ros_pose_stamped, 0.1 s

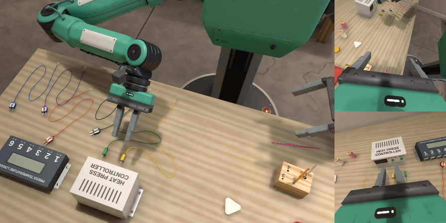R 552 -275 117, 80 -6 -60, -7 -100 1, 26. L 411 141 189, 8 -74 -67, -99 -13 1, 110. Base. Camera 882 -64 814, -52 -14 -84, -27 96 0
right_pose: {position: {x: 0.5519, y: -0.2745, z: 0.1168}, orientation: {x: 0.894, y: -0.031, z: 0.446, w: 0.020}}
right_gripper: {position: 0.0258}
left_pose: {position: {x: 0.4114, y: 0.1413, z: 0.1886}, orientation: {x: 0.687, y: -0.601, z: 0.302, w: 0.275}}
left_gripper: {position: 0.1100}
base: {forward: 0.0000, left: 0.0000, turn_left: 0.000}

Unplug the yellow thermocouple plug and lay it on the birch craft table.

right_pose: {position: {x: 0.5466, y: -0.2739, z: 0.1381}, orientation: {x: 0.892, y: -0.032, z: 0.451, w: 0.017}}
left_pose: {position: {x: 0.4116, y: 0.1413, z: 0.1885}, orientation: {x: 0.687, y: -0.601, z: 0.301, w: 0.275}}
